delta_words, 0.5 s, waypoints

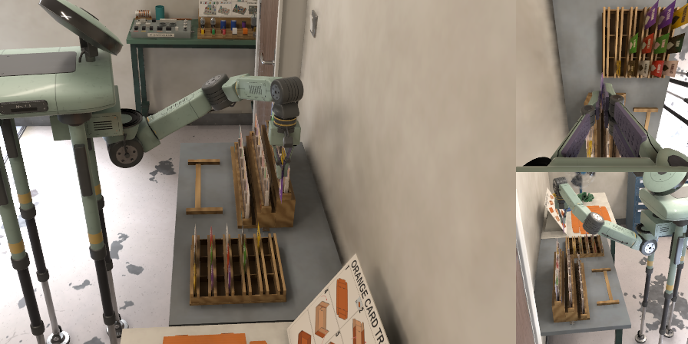R 105 826 1301, 1 100 -6, -100 1 -9, 4. Base. Camera 1108, 2 54 84, 100 -4 0

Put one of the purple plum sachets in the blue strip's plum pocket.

R right 28 up 5 away 158 tipnear 5 close 4 B500500500
